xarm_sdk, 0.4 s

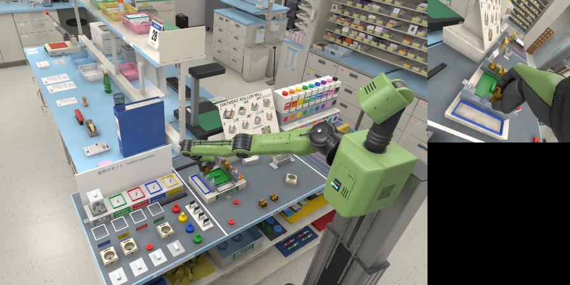R 333 -636 142, -4 -3 -100, -99 -13 4, 20, tips 15 28 124, 23 63 125, 6 63 125, -10 43 56. Base. Camera 833 496 1209, -35 -73 -58, -92 39 5
arm.set_servo_cartesian([333.4, -636.0, 142.2, 177.8, -1.3, -82.7])
arm.set_gripper_position(173)
arm.move_thumb(14.7, 28.3, 124.1)
arm.move_index(23.5, 62.7, 125.2)
arm.move_middle(6.4, 63.0, 125.4)
arm.move_ring(-10.0, 43.1, 55.7)
base.move(0.0, 0.0, 0.0)

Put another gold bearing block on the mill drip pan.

arm.set_servo_cartesian([332.6, -635.6, 134.2, 178.4, -1.8, -82.5])
arm.set_gripper_position(45)
arm.move_thumb(16.7, 47.6, 118.5)
arm.move_index(22.8, 54.1, 122.8)
arm.move_middle(5.5, 53.5, 121.0)
base.move(-0.1, 0.0, 0.0)
